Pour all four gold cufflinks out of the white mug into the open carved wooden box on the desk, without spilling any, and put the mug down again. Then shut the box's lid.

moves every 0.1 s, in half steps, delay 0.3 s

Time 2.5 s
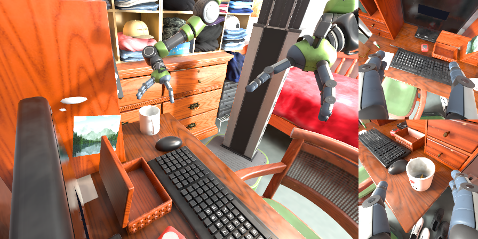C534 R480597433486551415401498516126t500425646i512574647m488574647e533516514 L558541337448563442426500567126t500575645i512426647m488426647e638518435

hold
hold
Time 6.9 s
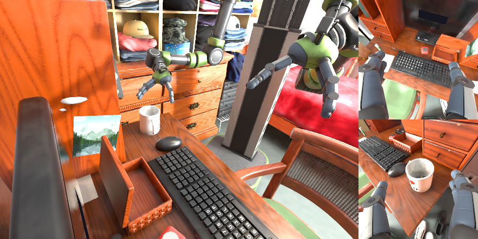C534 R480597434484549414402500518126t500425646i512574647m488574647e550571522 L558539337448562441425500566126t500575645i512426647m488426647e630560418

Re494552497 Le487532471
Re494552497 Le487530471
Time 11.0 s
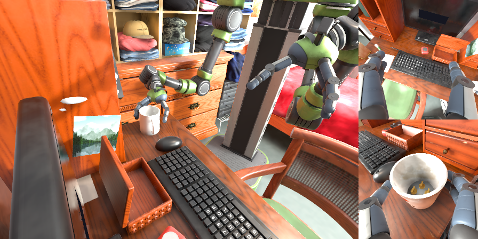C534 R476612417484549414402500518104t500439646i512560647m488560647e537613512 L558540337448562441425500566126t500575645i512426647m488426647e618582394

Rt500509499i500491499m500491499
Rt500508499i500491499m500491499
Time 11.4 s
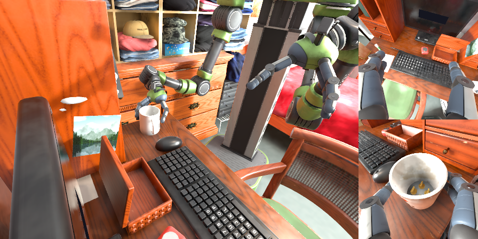C534 R476612417484549414402500518089t500447646i512553647m488553647e537613512 L558540337448562441425500566126t500575645i512426647m488426647e618582394

Rt500514499i500490500m500489500
Rt500522498i500485500m500484500
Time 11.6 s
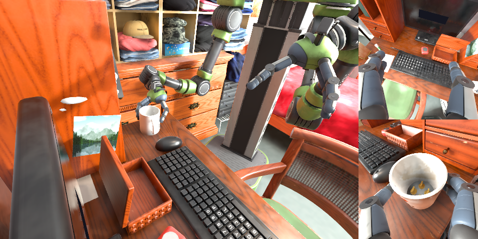C534 R476613417484549414402500518082t500451646i512549647m488550647e537613512 L558540337448562441425500566126t500575645i512426647m488426647e618582394

hold
Rt500524497i500480499m500479499
Ri500480498m500478498
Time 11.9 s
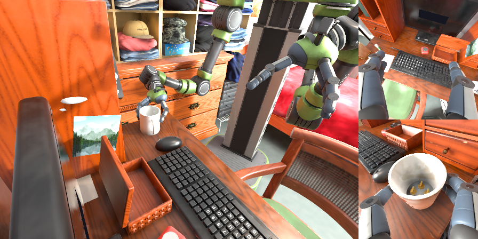C534 R476613417484549414402500518079t500452646i512548647m488549647e537613512 L558540337448562441425500566126t500575645i512426647m488426647e618582394

Rt500523497
hold
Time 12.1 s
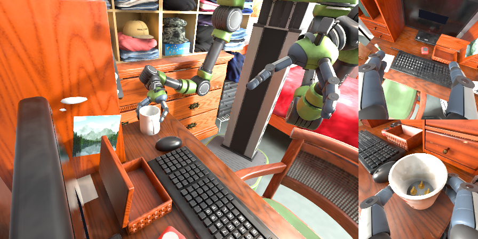C534 R476613417484549414402500518078t500454645i512548647m488549647e537613512 L558540337448562441425500566126t500575645i512426647m488426647e618582394

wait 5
R501490502
R502478499
R506460490500504496500
R510446479501510488500 L502498504
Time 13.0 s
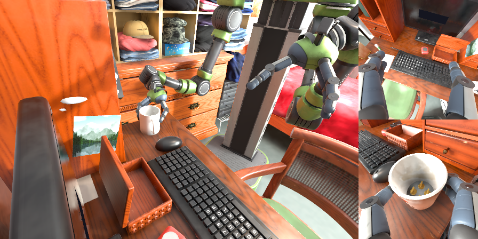C534 R476612417484549414402500518077t500454645i512547647m488549647e537613512 L558540337448562441425500566126t500575645i512426647m488426647e618582394

R512444471502516479500
R514450466503522471500
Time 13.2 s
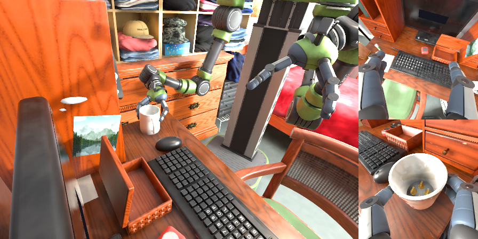C534 R477610417484549414402501519077t500454645i512547647m488549647e537612511 L558540337448562441425500566126t500575645i512426647m488426647e618582394

R513460464503526467500
R512466462505528466500
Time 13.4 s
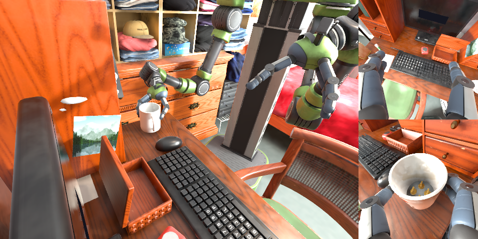C534 R477605414483551415403506523077t500454645i512547647m488549647e536612510 L558540337448562441425500566126t500575645i512426647m488426647e618582394

R512470458504528464500
R512470453504528464500
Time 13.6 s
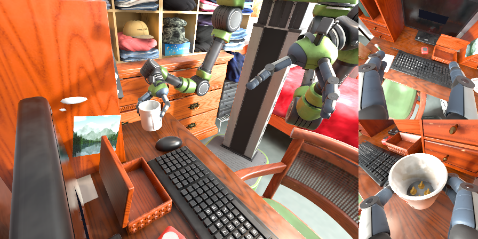C534 R478602411482553417406515530077t500454645i512547647m488549647e536611508 L558540337448562441425500566126t500575645i512426647m488426647e618582394

R516470440504528464500
R519470427504528464500
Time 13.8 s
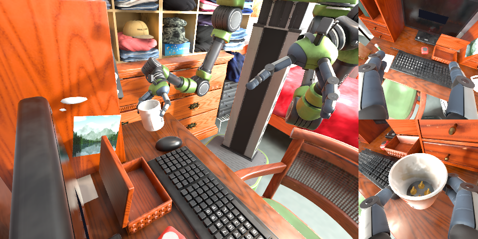C534 R479600408481557420411524538077t500454645i512548647m488549647e535611506 L558540337448562441425500566126t500575645i512426647m488426647e618582394

R522470412504526464500
R526470401504526464500
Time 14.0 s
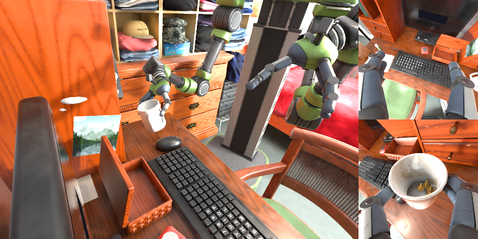C534 R480598403481560422417532546077t500454645i512548647m488549647e535610504 L558540337448562441425500566126t500575645i512426647m488426647e618582394

R528472393504528464500
R532474387504528464500
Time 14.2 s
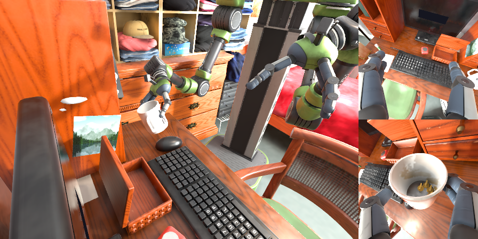C534 R482596396481563425425540553077t500454645i512548647m488549647e534608500 L558540337448562441425500566126t500575645i512426647m488426647e618582394

R533478381504528464500
R534480379505528466500
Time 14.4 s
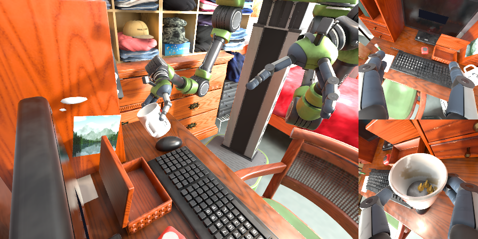C534 R484594387482567428434547559077t500454645i512548647m488549647e533606494 L558540337448562441425500566126t500575645i512426647m488426647e618582394

R535484376505528466500
R537488375503526467500
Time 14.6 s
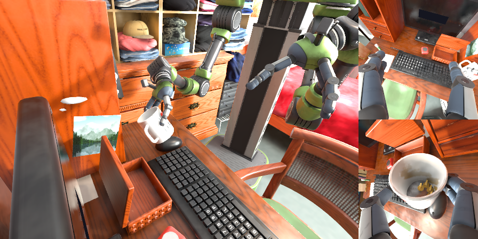C534 R486592377484570430445552565077t500454645i512548647m488549647e532603488 L558540337448562441425500566126t500575645i512426647m488426647e618582394

R538490377503526467500
R540492378503526467500
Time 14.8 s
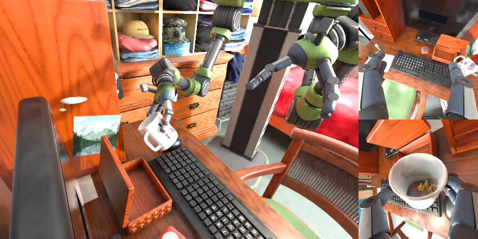C534 R489591366486573433456556570077t500454645i512548647m488549647e532599481 L558540337448562441425500566126t500575645i512426647m488426647e618582394

R541494380503526467500
R542496386504526469500
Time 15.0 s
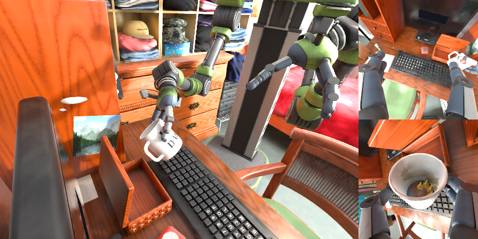C534 R492591358487574434465559573077t500454645i512548647m488549647e532596477 L558540337448562441425500566126t500575645i512426647m488426647e618582394

R540498398503522471500
R536498416503518476500
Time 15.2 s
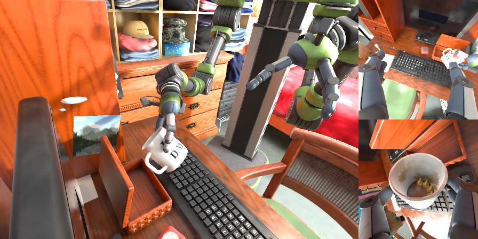C534 R496590344491577437479561577077t500454645i512548647m488549647e533588466 L558540337448562441425500566126t500575645i512426647m488426647e618582394

R525498440502514483500
R516496462502510490500
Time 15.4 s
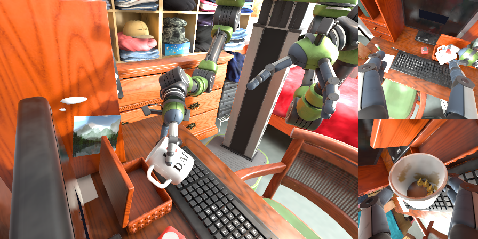C534 R500591335493578438490561579077t500454645i512548647m488549647e534581460 L558540337448562441425500566126t500575645i512426647m488426647e618582394

R507496483500506496500
hold
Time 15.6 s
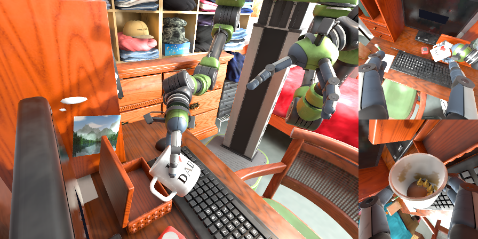C534 R502591328496579439498561580077t500454645i512548647m488549647e535576455 L558540337448562441425500566126t500575645i512426647m488426647e618582394

hold
hold
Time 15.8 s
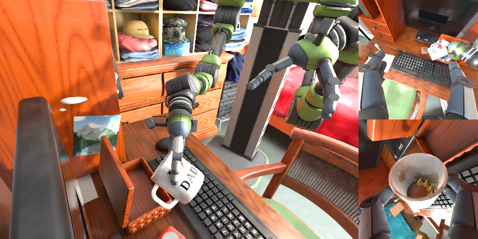C534 R503591326496580440501560580077t500454645i512548647m488549647e536574453 L558540337448562441425500566126t500575645i512426647m488426647e618582394

hold
hold
hold
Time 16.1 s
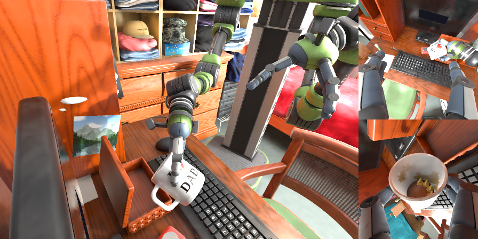C534 R503591325496580440501560580077t500454645i512548647m488549647e536573453 L558540337448562441425500566126t500575645i512426647m488426647e618582394

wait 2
R498498505498500496500
R496500505497502490500
R490504503494506483500
R486506503492508475500
R481510503489510470500
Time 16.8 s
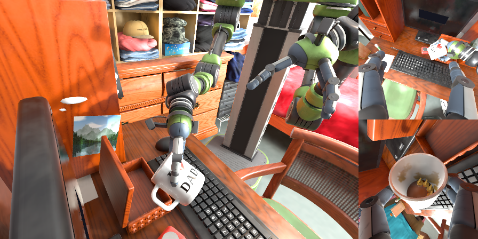C534 R503591325496580440501561580077t500454645i512548647m488549647e536574453 L558540337448562441425500566126t500575645i512426647m488426647e618582394

R479512504486510464500
R479512504486510464500
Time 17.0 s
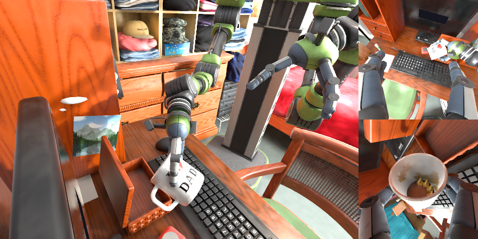C534 R502592325499579438506562578077t500454645i512548647m488549647e534574454 L558540337448562441425500566126t500575645i512426647m488426647e618582394

R482512505487510466500
R485508506487508471500
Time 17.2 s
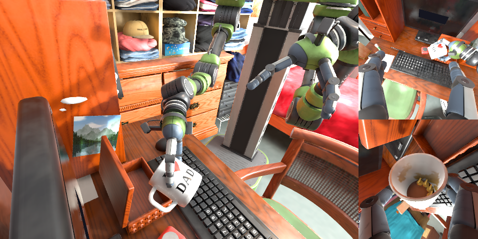C534 R501593325505576436514563576077t500454645i512548647m488549647e533574454 L558540337448562441425500566126t500575645i512426647m488426647e618582394

R489508506490508476500
R489504506489506479500
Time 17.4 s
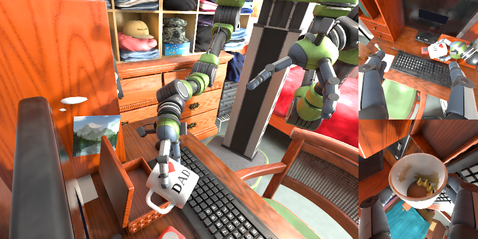C534 R499594325511573432523564573077t500454645i512548647m488549647e531574455 L558540337448562441425500566126t500575645i512426647m488426647e618582394

R490504507490506480500
R490502507490506480500
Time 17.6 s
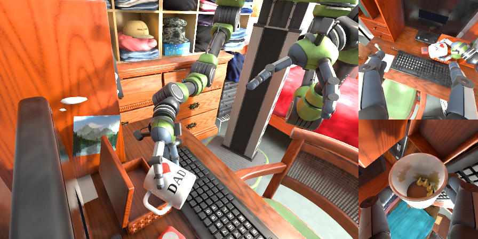C534 R498595325515569430530565570077t500454645i512548647m488549647e531574456 L558540337448562441425500566126t500575645i512426647m488426647e618582394

R491504509491506482500
R493504508491506482500
